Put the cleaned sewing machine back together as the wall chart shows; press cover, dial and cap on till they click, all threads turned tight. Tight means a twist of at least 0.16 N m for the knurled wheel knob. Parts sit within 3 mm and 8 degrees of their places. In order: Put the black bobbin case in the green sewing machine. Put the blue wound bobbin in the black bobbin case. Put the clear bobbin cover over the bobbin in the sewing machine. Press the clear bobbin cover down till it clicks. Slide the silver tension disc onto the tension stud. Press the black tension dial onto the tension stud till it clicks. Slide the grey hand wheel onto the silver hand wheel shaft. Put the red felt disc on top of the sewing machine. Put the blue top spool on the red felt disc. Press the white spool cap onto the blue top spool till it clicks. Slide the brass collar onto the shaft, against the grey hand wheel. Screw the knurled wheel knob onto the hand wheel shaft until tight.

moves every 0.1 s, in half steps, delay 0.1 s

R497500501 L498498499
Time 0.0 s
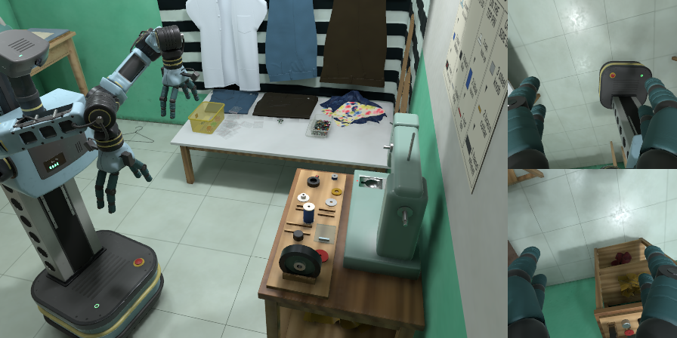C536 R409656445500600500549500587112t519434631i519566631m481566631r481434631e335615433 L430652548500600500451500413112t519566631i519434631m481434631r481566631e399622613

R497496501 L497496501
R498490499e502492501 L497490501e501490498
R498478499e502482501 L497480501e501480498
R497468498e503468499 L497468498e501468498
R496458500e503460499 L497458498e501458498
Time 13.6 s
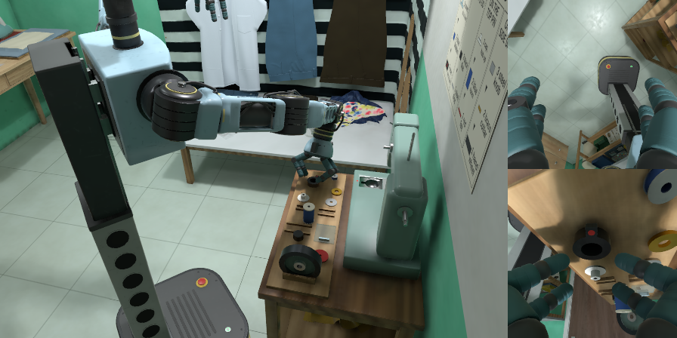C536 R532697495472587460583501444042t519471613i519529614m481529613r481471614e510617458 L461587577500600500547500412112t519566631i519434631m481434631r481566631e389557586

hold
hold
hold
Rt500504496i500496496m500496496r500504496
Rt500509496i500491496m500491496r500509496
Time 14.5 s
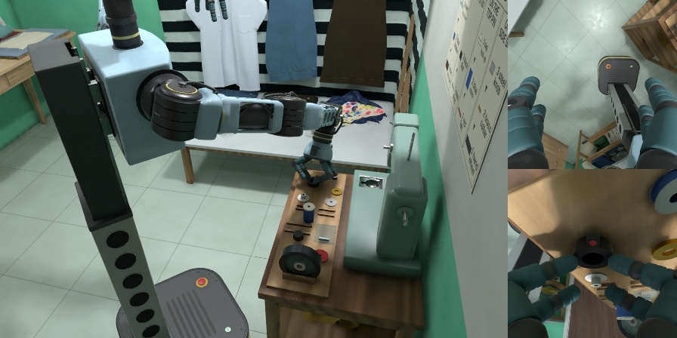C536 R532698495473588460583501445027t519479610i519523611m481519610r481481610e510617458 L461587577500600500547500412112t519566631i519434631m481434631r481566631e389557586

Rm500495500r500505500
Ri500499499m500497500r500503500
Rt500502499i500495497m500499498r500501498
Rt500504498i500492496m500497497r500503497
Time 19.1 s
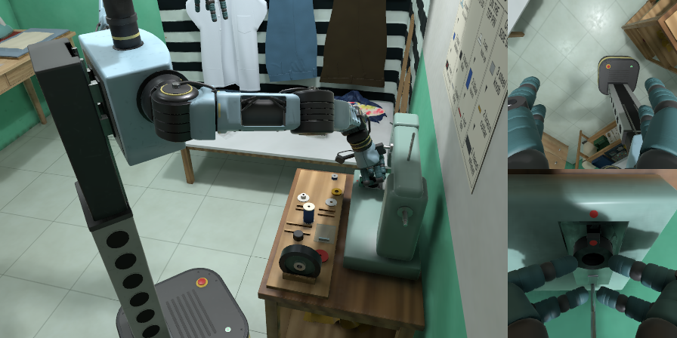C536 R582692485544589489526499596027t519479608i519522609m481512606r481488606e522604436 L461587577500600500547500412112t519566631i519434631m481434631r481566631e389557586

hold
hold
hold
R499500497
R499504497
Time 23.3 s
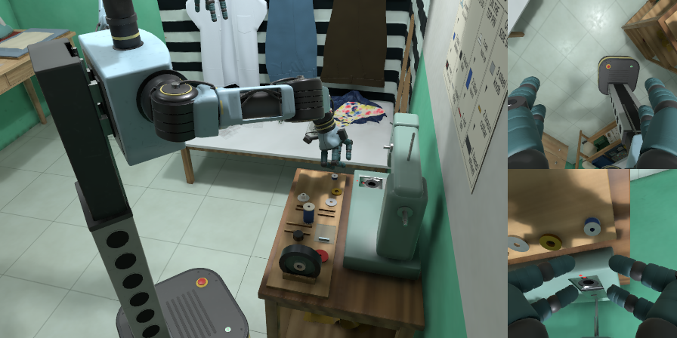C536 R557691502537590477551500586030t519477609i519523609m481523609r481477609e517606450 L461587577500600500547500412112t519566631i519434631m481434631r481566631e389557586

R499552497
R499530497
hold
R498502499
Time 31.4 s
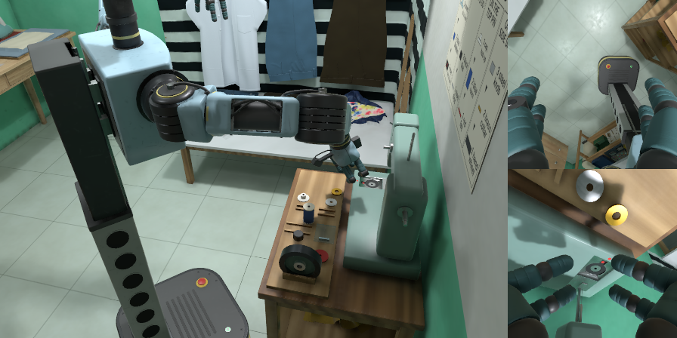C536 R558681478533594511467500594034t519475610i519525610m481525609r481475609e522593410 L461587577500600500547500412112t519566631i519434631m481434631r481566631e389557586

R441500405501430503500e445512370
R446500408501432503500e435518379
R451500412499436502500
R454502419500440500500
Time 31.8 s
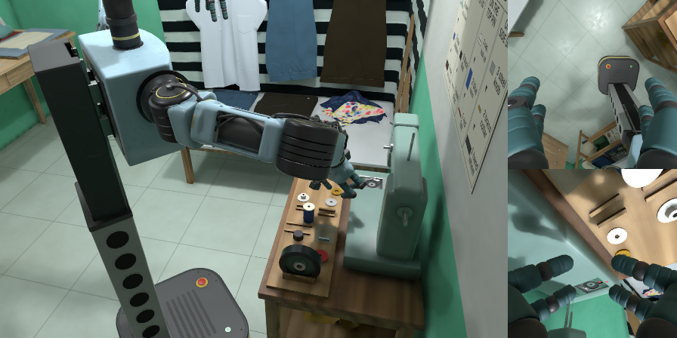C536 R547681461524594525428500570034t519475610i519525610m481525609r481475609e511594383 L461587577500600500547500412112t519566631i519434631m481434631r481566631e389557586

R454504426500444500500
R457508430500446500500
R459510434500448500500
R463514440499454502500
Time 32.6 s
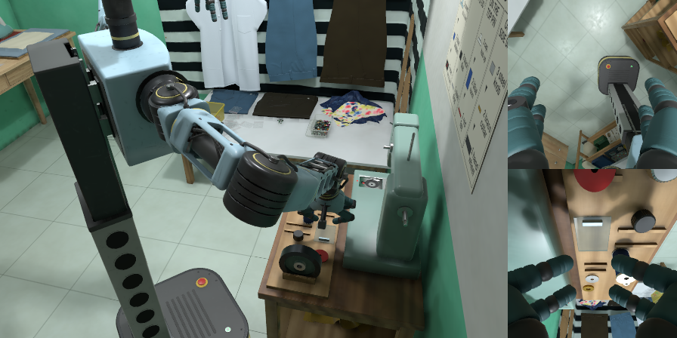C536 R535684442509594534403500526034t519475610i519525610m481525609r481475609e494597367 L461587577500600500547500412112t519566631i519434631m481434631r481566631e389557586

R498500499
hold
R498502499
R498518499
R497538501497502501500
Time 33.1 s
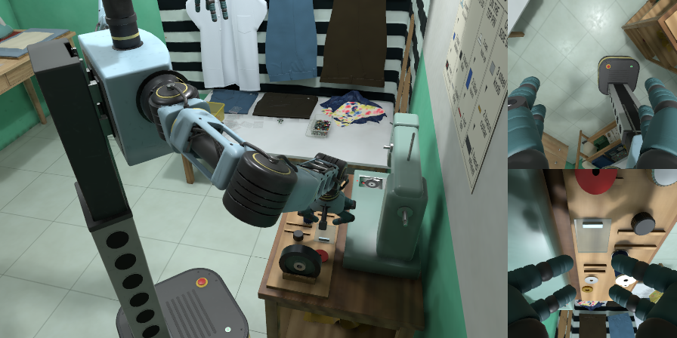C536 R535685442509594534403500525034t519475610i519525610m481525609r481475609e494597367 L461587577500600500547500412112t519566631i519434631m481434631r481566631e389557586

R497558501
R496566503
R497562501e527514525
R497550501e520514518
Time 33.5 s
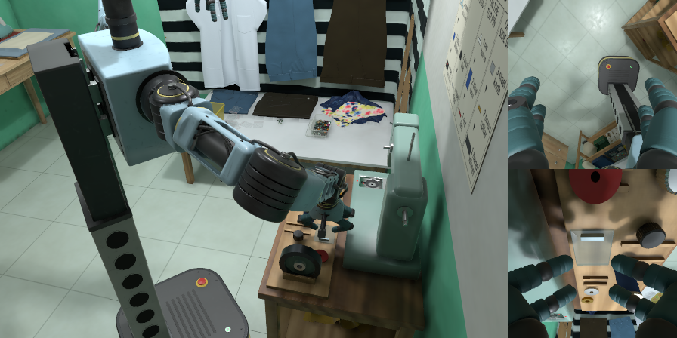C536 R535693442508594532403499526034t519475610i519525610m481525609r481475609e498597371 L461587577500600500547500412112t519566631i519434631m481434631r481566631e389557586

R498530499
hold
hold
hold
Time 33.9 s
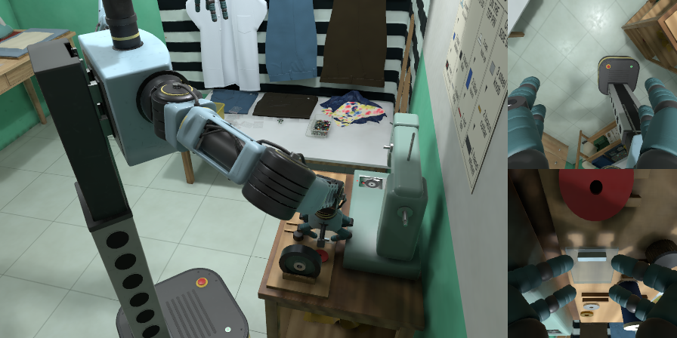C536 R535700442508594532403500526034t519475610i519525610m481525609r481475609e501600373 L461587577500600500547500412112t519566631i519434631m481434631r481566631e389557586

hold
hold
Rt500505500i500495500m500494500r500506500
Rt500511500i500489500m500488500r500512500
Rt500512500i500489500m500488500r500512500
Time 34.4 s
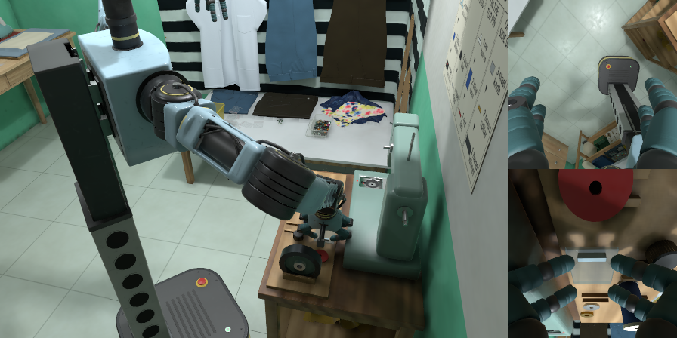C536 R535700442509594532403500526029t519478610i519523610m481523609r481477609e501600373 L461587577500600500547500412112t519566631i519434631m481434631r481566631e389557586

Rt500502499i500497499m500498499r500502499
Rt500501497i500496496m500499497r500501497
hold
Rt500504498i500494497m500496498r500504498
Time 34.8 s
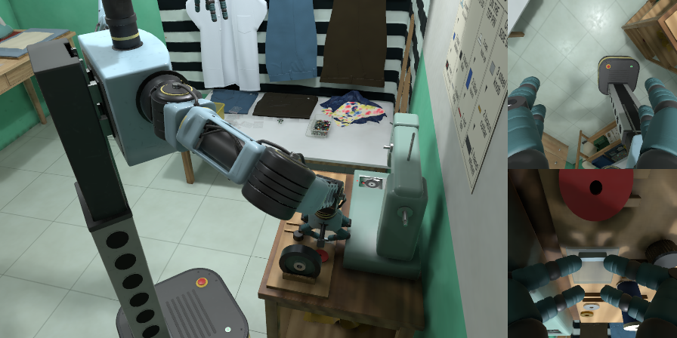C536 R535700442508594532403500526017t519483608i519517608m481515607r481484607e501600373 L461587577500600500547500412112t519566631i519434631m481434631r481566631e389557586

Rt500504499m500496499r500504499
Ri500494498m500496499r500504499
Rt500505498i500493497m500497499r500503499
Ri500492496m500497499r500503499
Rt500506497
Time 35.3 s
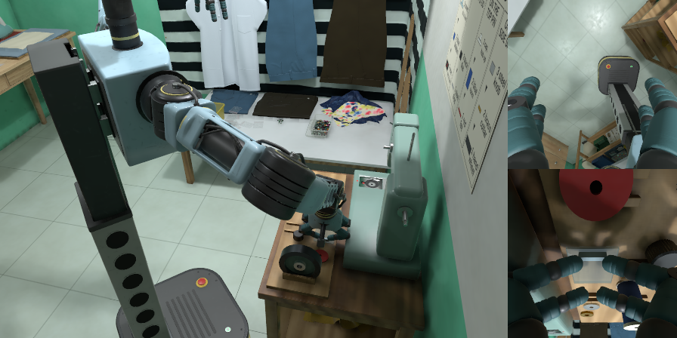C536 R535700442508594532403500526017t519484609i519517608m481510606r481490606e501599373 L461587577500600500547500412112t519566631i519434631m481434631r481566631e389557586

R498498499i500491495m500497499r500503499
R497480501500502500500
R500458504500506500500t500507496i500489494m500497498r500503498
R506434517499520502500t500506497i500491495m500501500r500499500
R512422532497536501500t500504498i500493497m500503502r500497502
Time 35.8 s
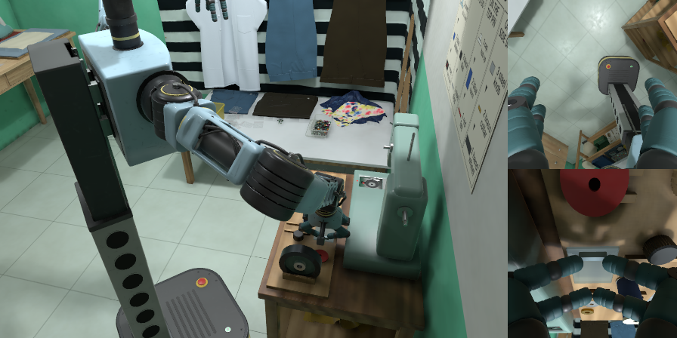C536 R535697443509594532404500527017t519484609i519517609m481508605r481492605e500599372 L461587577500600500547500412112t519566631i519434631m481434631r481566631e389557586

R519426548496550503500t500505498i500492496
R524438559496556503500t500505497i500491495m500500501r500500501
R529456571495558504500t500506497i500490494m500498499r500502499
R533468580495560504500t500507496i500489493m500497498r500503498
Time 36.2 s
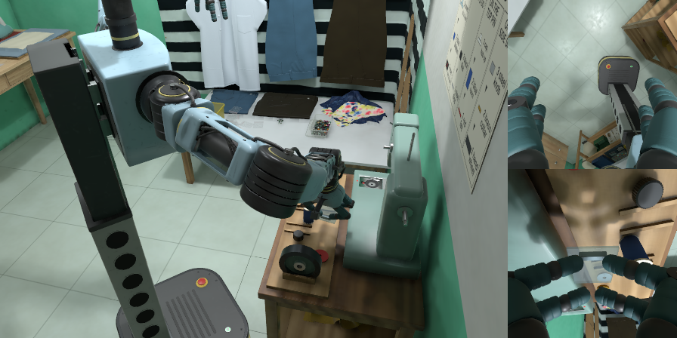C536 R539684451516595526416499555017t519484609i519517610m481510606r481490606e504597375 L461587577500600500547500412112t519566631i519434631m481434631r481566631e389557586

R537480590495562504500i500488492
R540486596496566503500t500508495m500498498r500502498
R542492601496568503500e568502623
R544492605495570502500e560504635
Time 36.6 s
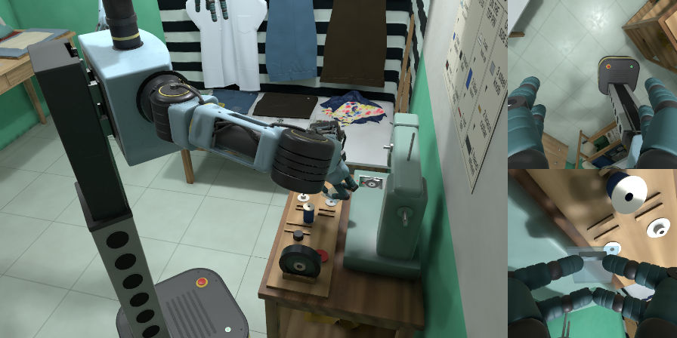C536 R545681464521596517438499579017t519484609i519517610m481507605r481493605e513598387 L461587577500600500547500412112t519566631i519434631m481434631r481566631e389557586

R546492606494570503500e548504639
R549490601494572503500e533512640
R552490587496572503500e520512631
R559494566496570503500e508514617
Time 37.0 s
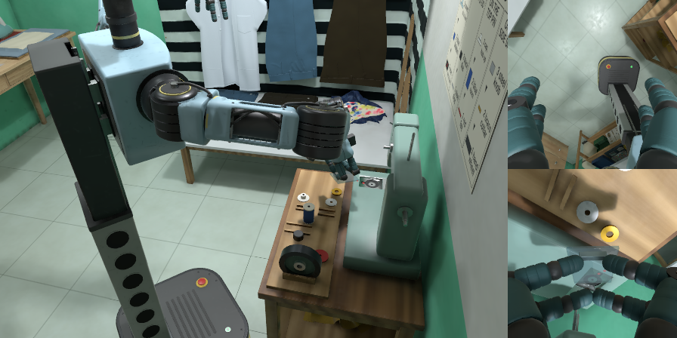C536 R554680482523597504476502597017t519484609i519517610m481507604r481493604e522598411 L461587577500600500548500412112t519566631i519434631m481434631r481566631e389557586

R575512531496564503500e500522598
R585528500496558503500
R580538481497542501500
R564536476498524499500
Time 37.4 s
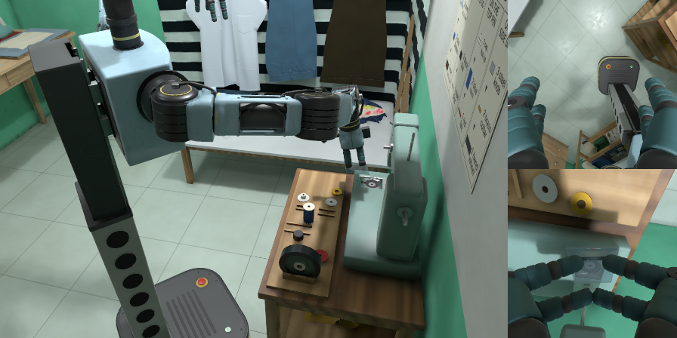C536 R568682490519598491520506598017t519484609i519517610m481507604r481493604e523603432 L461587577500600500547500412112t519566631i519434631m481434631r481566631e389558586

R539524483
R518512489
R504504493
R500500496501500498500t500505497i500490494m500502502r500498502
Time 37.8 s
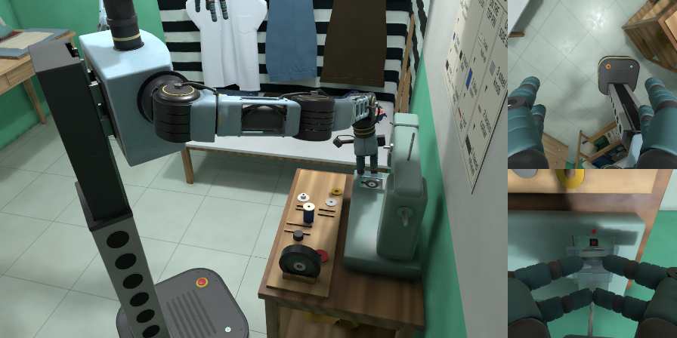C536 R574686488518598489526506596017t519484609i519517610m481507604r481493604e522606435 L461587577500600500547500412112t519566631i519434631m481434631r481566631e389558586

R500500496t500504498i500493496m500504503r500496503
hold
hold
hold
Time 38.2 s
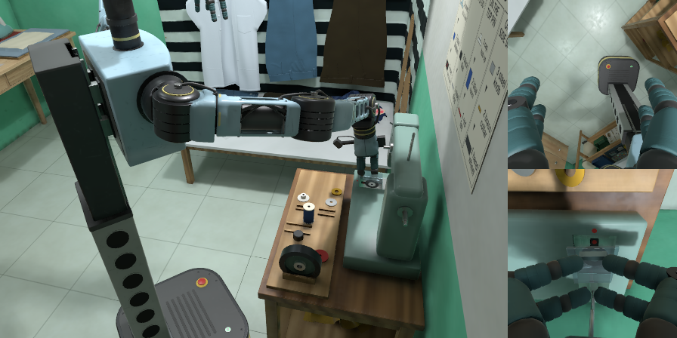C536 R575686488519598489527506596017t519484609i519517610m481510606r481490606e522606435 L461587577500600500547500412112t519566631i519434631m481434631r481566631e389558586

R499498497
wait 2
R499506497501500498500
R499514497503500499500
R499520497
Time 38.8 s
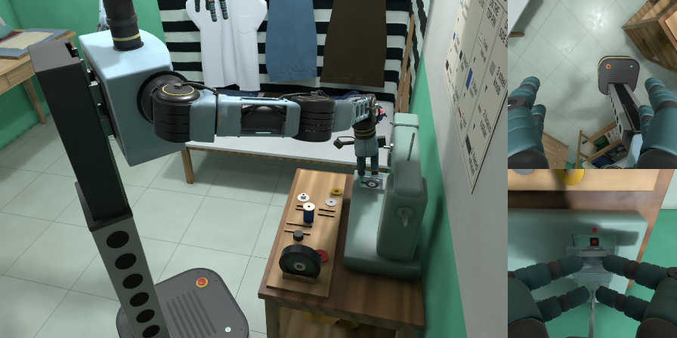C536 R575687487519598489526505596017t519484609i519517610m481511607r481489607e522606435 L461587577500600500547500412112t519566631i519434631m481434631r481566631e389558586

R499518497503500499500
R499514497503500499500
R499510497
R499506497
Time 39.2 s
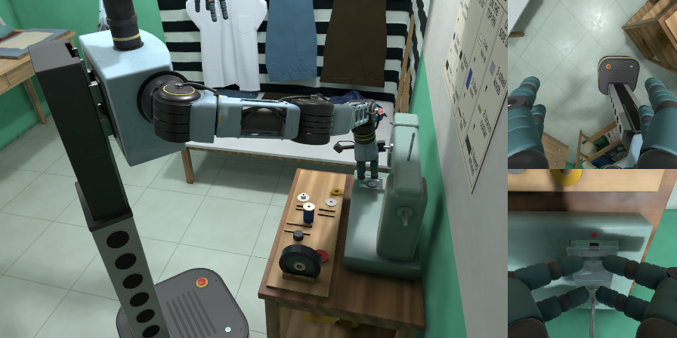C536 R575690487519598491527504596017t519484609i519517610m481511607r481489607e521608435 L461587577500600500547500412112t519566631i519434631m481434631r481566631e389558586

hold
R500500500501500498500
R502500501502500497500
R500502500505500491500
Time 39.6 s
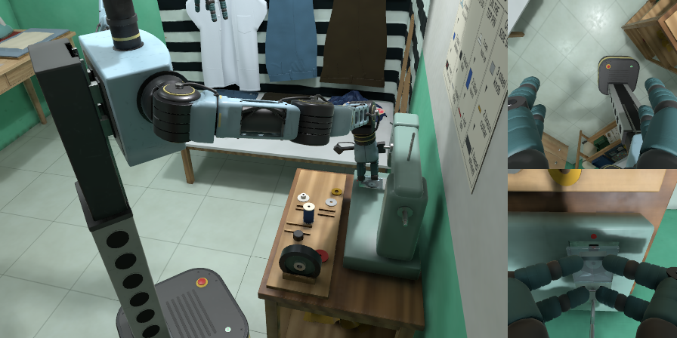C536 R575691488520598491527503596017t519484609i519517610m481511607r481489607e521609435 L461587577500600500547500412112t519566631i519434631m481434631r481566631e389558586

R499506497508502486500
R497506496506502485500i500492495m500499499r500501499
R497506498502500488500i500491494m500498499r500502499
R498504499498500487500t500506497i500490493m500497498r500503498
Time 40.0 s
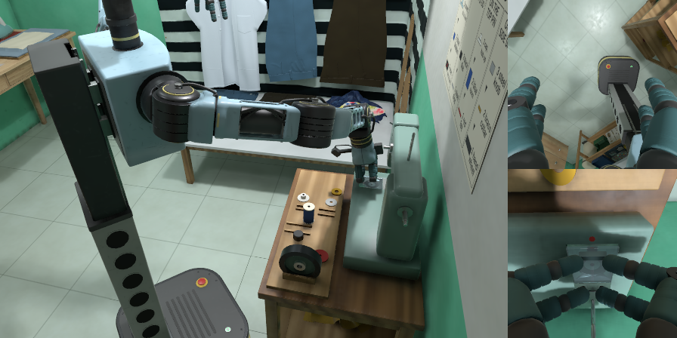C536 R575692488526596494527498596017t519484609i519517610m481511607r481489607e522608432 L461587577500600500547500412112t519566631i519434631m481434631r481566631e389558586

R498504499497500489500t500506496i500489492m500497498r500503498
Rt500507496i500488492m500497498r500503498
hold
hold
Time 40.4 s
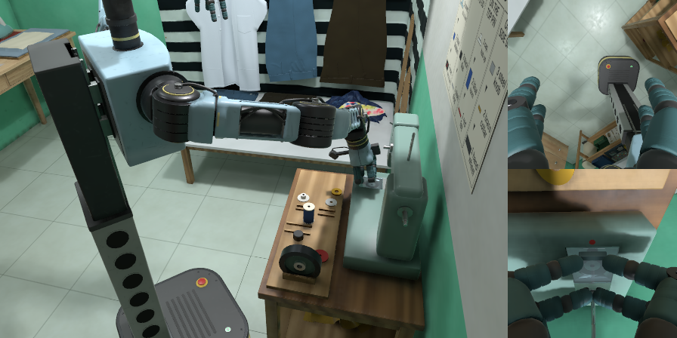C536 R575692488532595493527498596017t519484609i519517609m481507605r481493605e522608431 L461587577500600500547500412112t519566631i519434631m481434631r481566631e389558586

R501492498500498504500
R501484498497498510500
R501478498495498513500
R499476497494498515500
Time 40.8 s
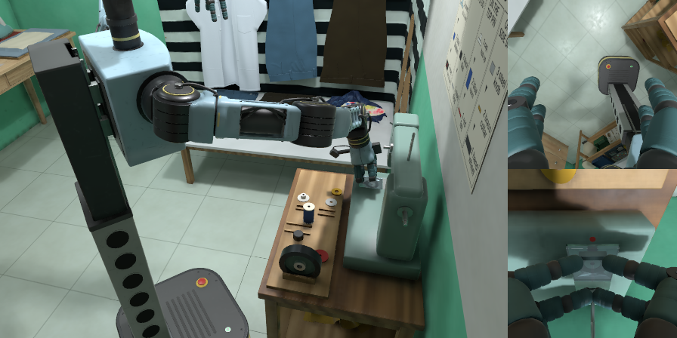C536 R575690488528596492526501596017t519484610i519517609m481507605r481493605e522608432 L461587577500600500547500412112t519566631i519434631m481434631r481566631e389558586

Ri500489493m500501500r500499500
R497490496499500506500t500505498i500492495m500503502r500497502
Rt500504498i500493496m500504503r500496503
R498498499m500503502r500497502
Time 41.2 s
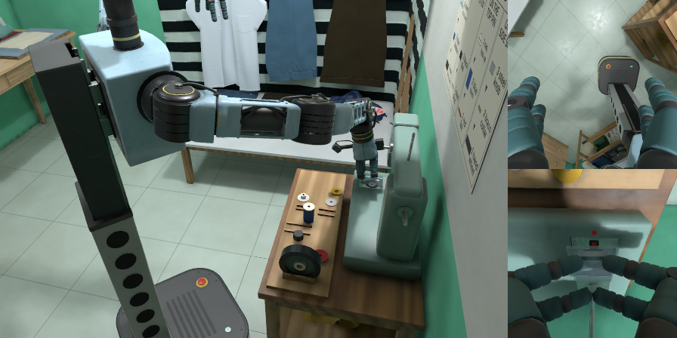C536 R575688487523597490526504597017t519484610i519517609m481509605r481491605e522607433 L461587577500600500547500412112t519566631i519434631m481434631r481566631e389558586

hold
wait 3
R497498498
hold
hold
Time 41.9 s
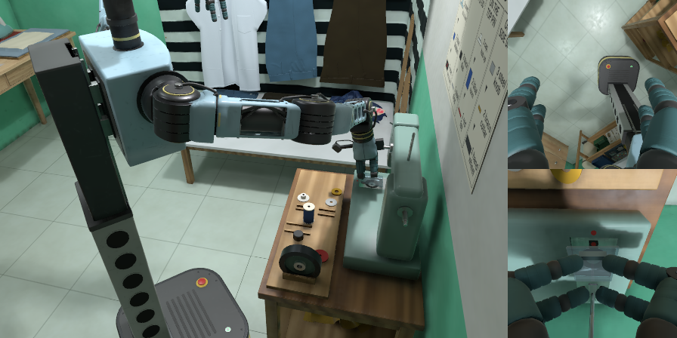C536 R575688488523597490526504596017t519484610i519517609m481511607r481489607e522607434 L461587577500600500547500412112t519566631i519434631m481434631r481566631e389558586

hold
R497502498497500501500
R495506497494502503500
R495508497
R498508499
hold
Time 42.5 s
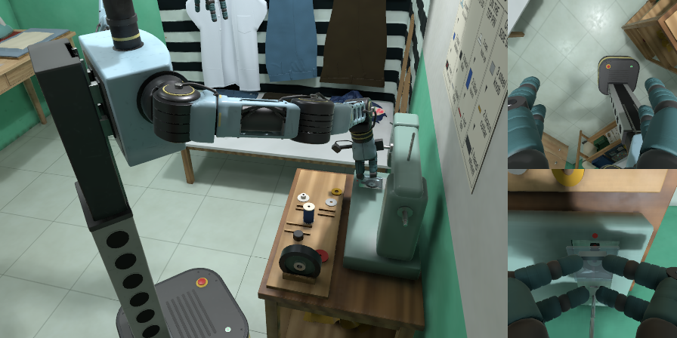C536 R574690487521597487527507596017t519484610i519517609m481511607r481489607e521608436 L461587577500600500547500412112t519566631i519434631m481434631r481566631e389558586

R502502501
R504500500501500498500
R504500500502500497500
R503502499505500491500e501494494
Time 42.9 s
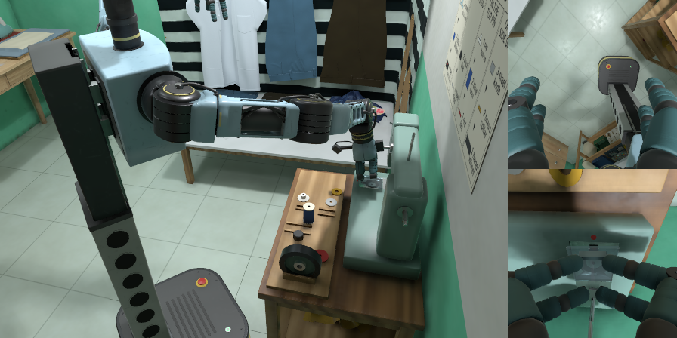C536 R575690488522597487527507596017t519484610i519517609m481511607r481489607e521609437 L461587577500600500547500412112t519566631i519434631m481434631r481566631e389558586

R497506498508500486500
R497506498506500485500
R495506497501500487500t500505497i500494496
R497504498500500488500
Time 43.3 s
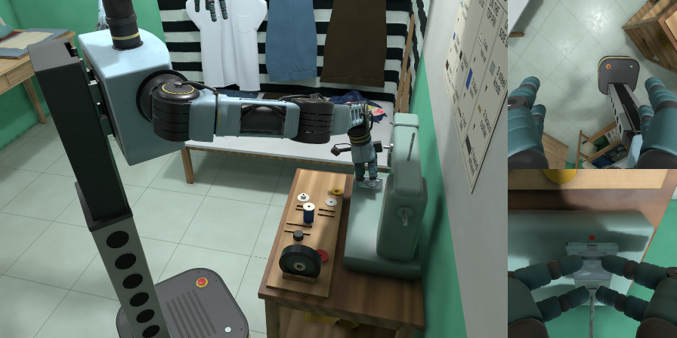C536 R575691488528596490527502596017t519484610i519516609m481511607r481489607e521607434 L461587577500600500548500412112t519566631i519434631m481434631r481566631e389557586

R497504498497500489500
R497502498
hold
hold
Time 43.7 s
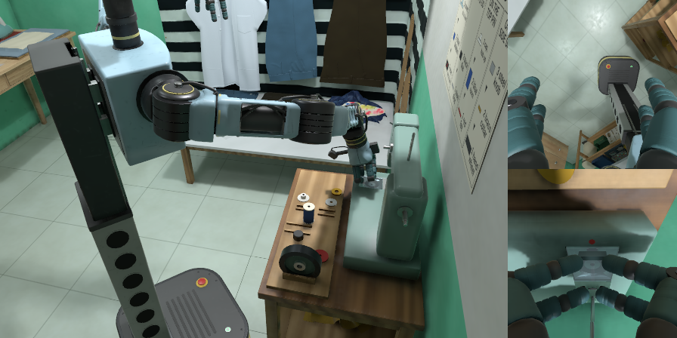C536 R575692488534593489528501596017t519484610i519517609m481511607r481489607e522607434 L461587577500600500548500412112t519566631i519434631m481434631r481566631e389557586

hold
Rt500502499i500497498
Rt500499500i500499500
R505500496503500502500t500498500i500502500m500502500r500498500
R512502495506500506500t500495500i500505500m500505500r500495500
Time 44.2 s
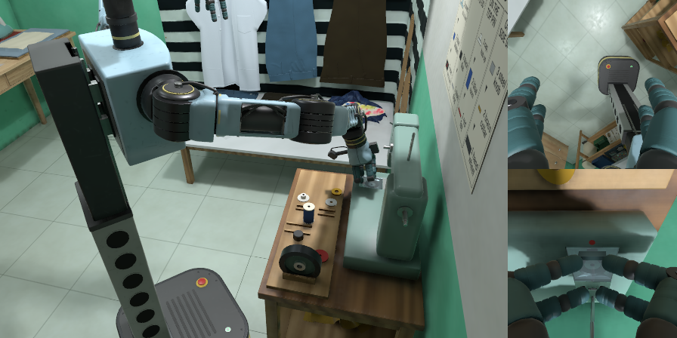C536 R575692488534594489527501596017t519483610i519517609m481511607r481489607e522607433 L461587577500600500547500412112t519566631i519434631m481434631r481566631e389557586

R524504490t500494500i500506500m500509501r500491501
R531504490t500496499i500503499
R532504488t500499499m500506501r500494501
R524506490m500503501r500497501
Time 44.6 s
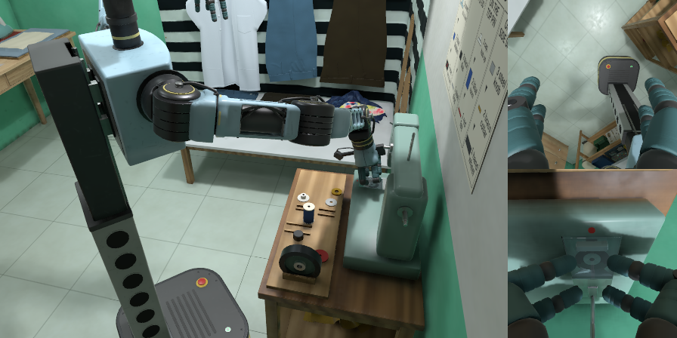C536 R579693487531595491527500596027t519478609i519521609m481519608r481481608e521608434 L461587577500600500547500412112t519566631i519434631m481434631r481566631e389557586

R516510493m500502501r500498501
R506514497
R501518498i500501501
R499522497t500500501
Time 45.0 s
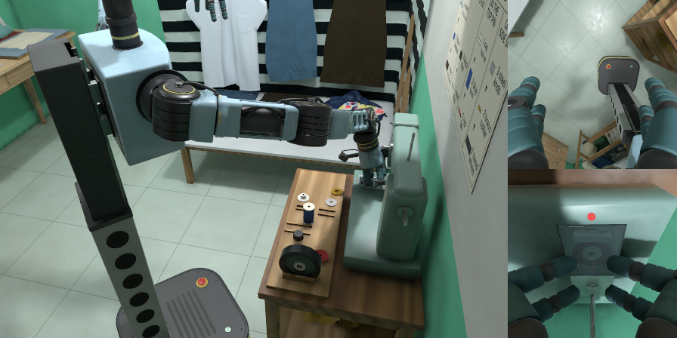C536 R582694486531595491527500596026t519478608i519521608m481521609r481479609e520610436 L460587577500600500547500412112t519566631i519434631m481434631r481566631e389557586

hold
Rt500500502
hold
Rt500500503i500501503
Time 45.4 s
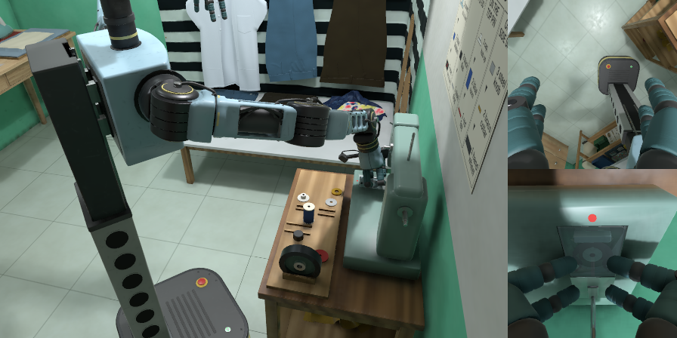C536 R582694486531595492527500596026t519479607i519521607m481521609r481479609e520611437 L460587577500600500547500412112t519566631i519434631m481434631r481566631e389557586

hold
R498514499499498497500t500496504i500506504m500504501r500496501
R496490500498490499500t500495504
R490466501498478499500t500494504i500507504
R480454503498460499500t500494504i500507504e518460453
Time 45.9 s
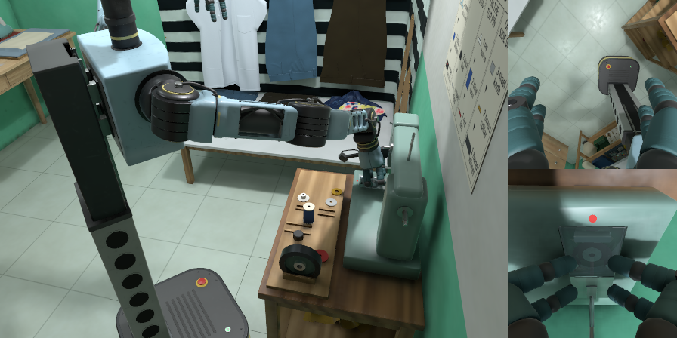C536 R581694486530595492524500597031t518476610i519524610m481524609r481476610e520611436 L461587577500600500548500412112t519566631i519434631m481434631r481566631e389557586

R469454503497442501500t500498500i500502500
R459464504495428502500t500501498i500499498
R456472505494424503500t500502498i500498498
R458478509494422503500
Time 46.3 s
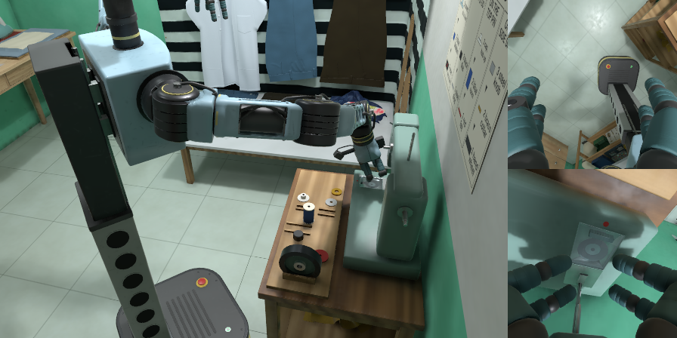C536 R575686487531595502483503599036t518474610i519526610m481525610r481475610e523603425 L460587577500600500548500412112t519566631i519434631m481434631r481566631e389557586

R458480509495422504500
R457482508495422504500e501484466
R456484505495422504500e501484470
R456488501495422504500e500488475
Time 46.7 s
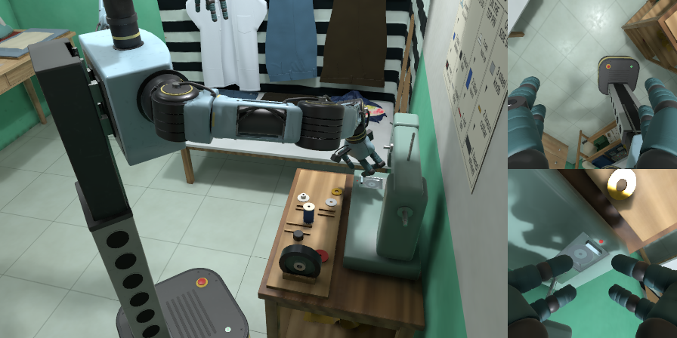C536 R569683489527596512445505583035t518475610i519525610m481525610r481475610e523601419 L461587577500600500548500412112t519566631i519434631m481434631r481566631e389557586

R457494494495422504500
R458500488494422503500
R460504482494422503500
R459508479494422503500
